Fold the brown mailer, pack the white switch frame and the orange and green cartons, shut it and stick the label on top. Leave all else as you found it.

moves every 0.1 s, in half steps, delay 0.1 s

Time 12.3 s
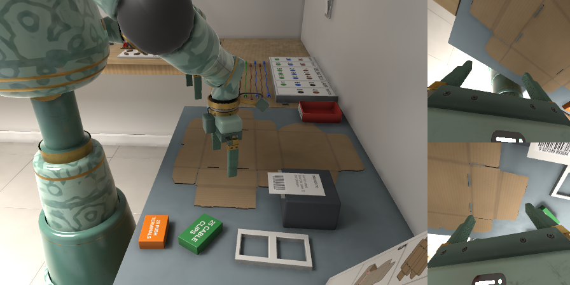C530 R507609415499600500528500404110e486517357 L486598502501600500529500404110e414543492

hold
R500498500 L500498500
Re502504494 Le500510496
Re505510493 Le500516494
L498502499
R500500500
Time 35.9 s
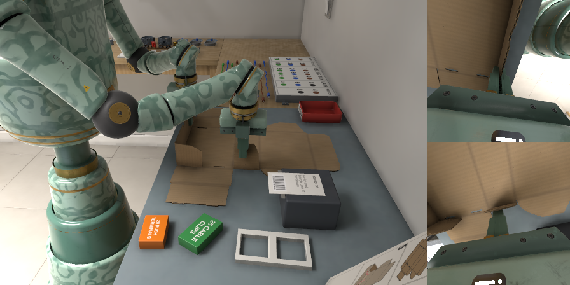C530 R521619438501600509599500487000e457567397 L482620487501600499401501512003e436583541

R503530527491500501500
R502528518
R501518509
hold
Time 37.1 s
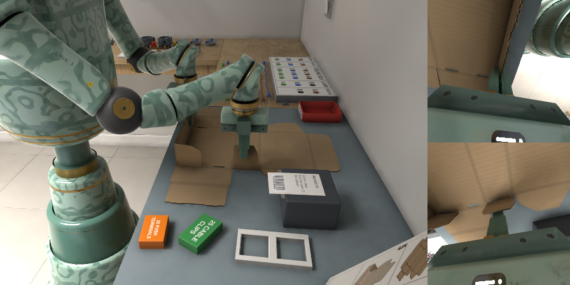C530 R520617431501600502599500488000e457567395 L482620487501600499401501513002e436583541

R461496415515500499500
R444498428515500499500
R426498440515500499500
R416500451515500499500 L499500502497502501500
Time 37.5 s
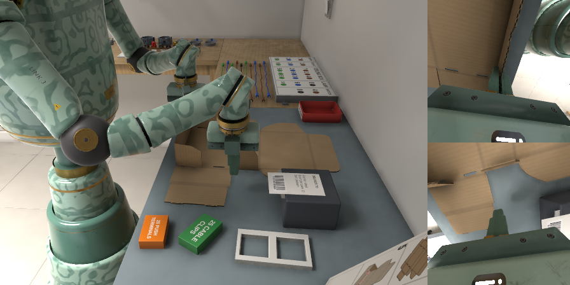C530 R514616414502599512599499488000e445573377 L482620487501600500401501513002e436583541

R411500458515500499500 L501498503493502502500
R409500464515500499500 L501496503490500503500
R410504466515498499500e403506451 L499496504490500503500
R421522472515498499500e404508470 L499496504490500503500
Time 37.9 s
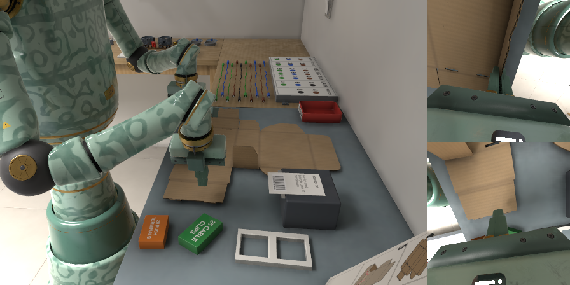C530 R493616403504597524599499488000e426576361 L482619488500600496401501513002e436583543

R436542482515500499500e416510490 L499498502490500503500
R463554495513500500500e443514510
R489554507511500500500e472518524
R502536518
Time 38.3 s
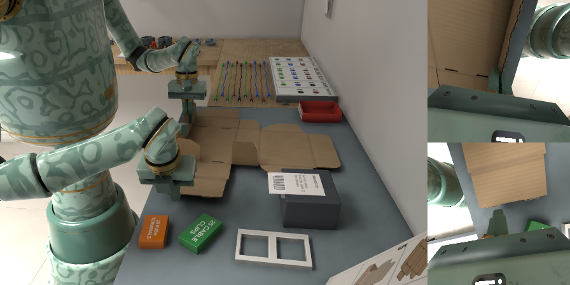C530 R480623398505594535599499488000e408578358 L482618488500600492401501514003e435583544

R502510522
R502478518
R501456513
R501440520
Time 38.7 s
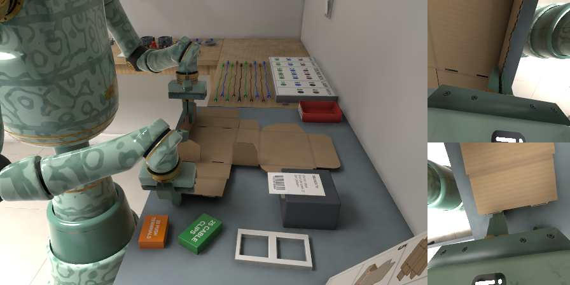C530 R480626402505593537599499488000e408580361 L482619489499600492401500514003e435583544

R501432526e526488486
R502430535e531488490 L497502497500500500500
R500432545e539488493 L498502495504500500500
R497442552497500501500e546490498 L498504495506500500500
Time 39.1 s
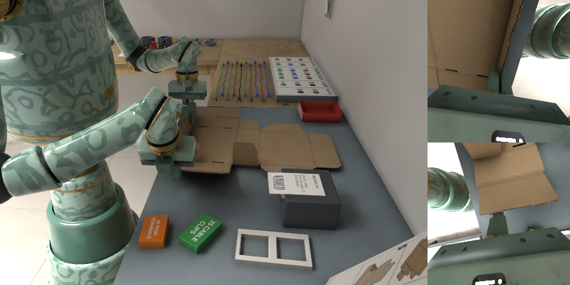C530 R480614406505593537599499488000e413577358 L482619489500600492401501513002e435583544

R494452555495500502500e549492506 L501504496508500501500
R486464555493500502500 L501504498508500501500
R473474550493500502500 L499502497506500500500
R452482537 L498502499
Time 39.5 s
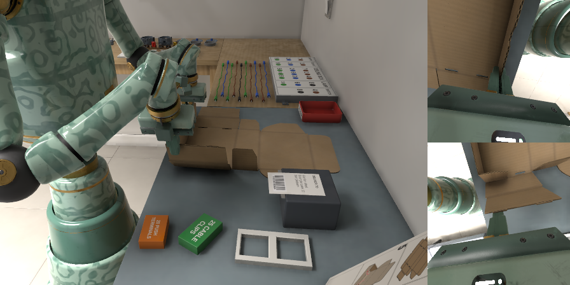C530 R479603417505594534599499488000e423575359 L482620488500600497401500514002e436583542

R438486528 L500502500504500500500
R458492548504500500500e494514521
R492498578509500499510e516528555
R516504594511498500508e524532573
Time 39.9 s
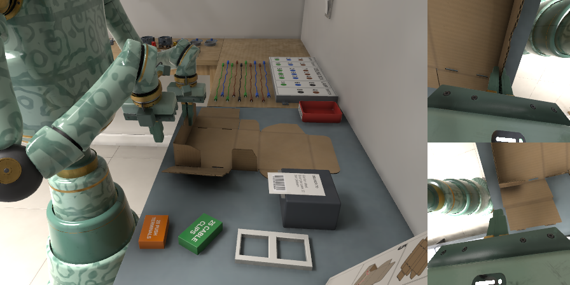C530 R469599427505595532599499488000e423576360 L482620487501600499401501514003e436583541

R524508595513498499519e519528580
R528514592513500499500e512526581
R530522590513500499512e506524581
R532534587511500498500e498520578
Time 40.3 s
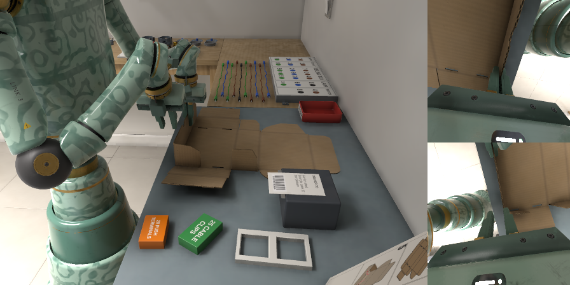C530 R472600445505592539599500488022e427582377 L482620487501600499401501514002e436583541

R530544580510500497500
R520560565
R513572550503502497497
R507570537
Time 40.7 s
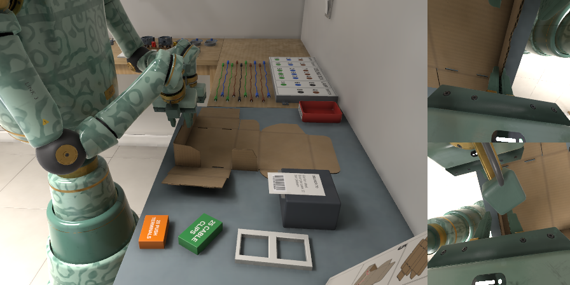C530 R479610465505589546599500489033e427585392 L482620487501600499401501514002e436583541

R505558527
R503534516
R500514504500500500500
hold
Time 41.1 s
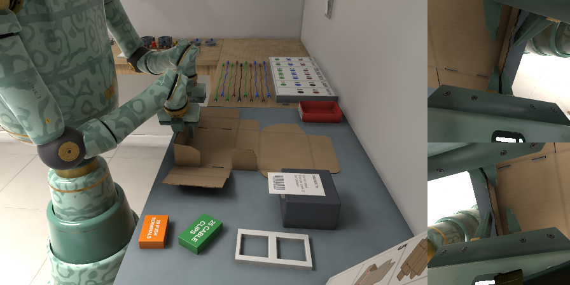C530 R480622472506588547599500488030e425586396 L482620487501600499401501514002e436583541

R501500496500500500470
R501500498
hold
hold
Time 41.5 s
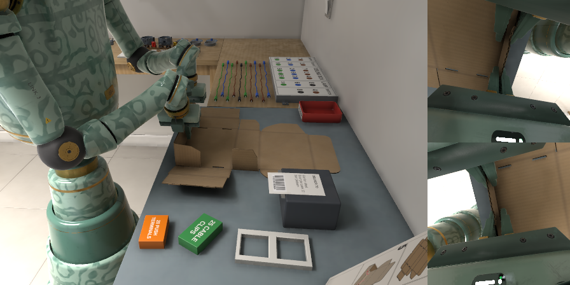C530 R479623472506588547599500488002e425586396 L482620487501600499401501513003e437583541

hold
hold
L496500500502502501519
hold
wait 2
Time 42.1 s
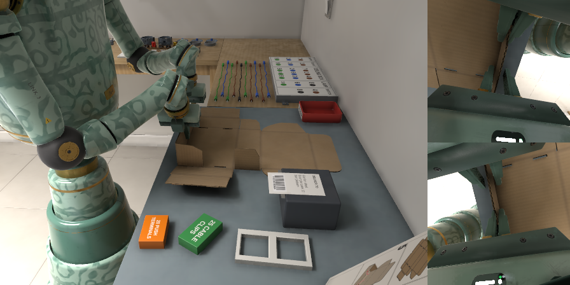C530 R480623471506588547599499488003e425586396 L482620488501600500401501513021e436583541

L507498515499500502516
L518496543
L525492563500498500517e500488539
L530490573e497486542
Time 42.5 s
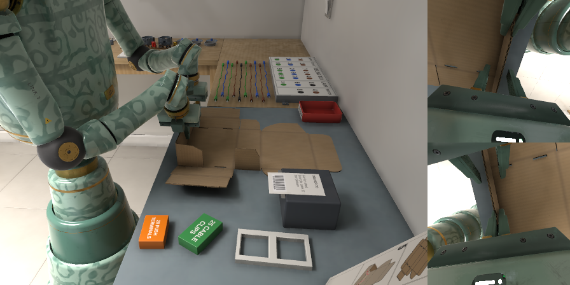C530 R480623471506588547599499488003e425586396 L484619492500600500401500513038e437582545

L530490573500500500515e499482542
L530492569e500480539
L532494551e507486522
L542496524e520492499
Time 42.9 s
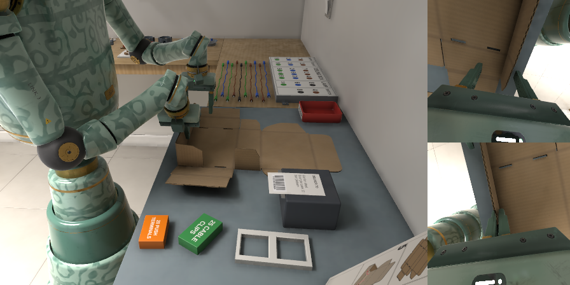C530 R480623471506588547599499488003e425587396 L490617507500600499401500513070e436578554

L547498501e531496480
L548500486e537498471
L543500476e537500465
L539498465
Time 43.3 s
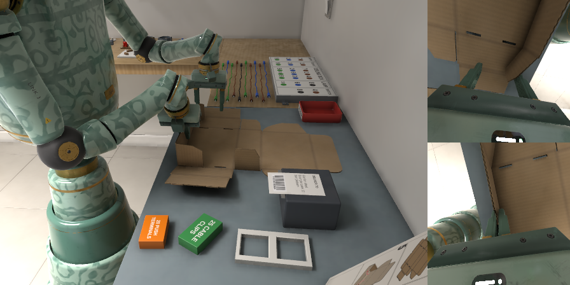C530 R480623471507588547599499488003e425586396 L498617510500600499401500513070e442577551

L530498454
L520498446
L506498445
L492500448
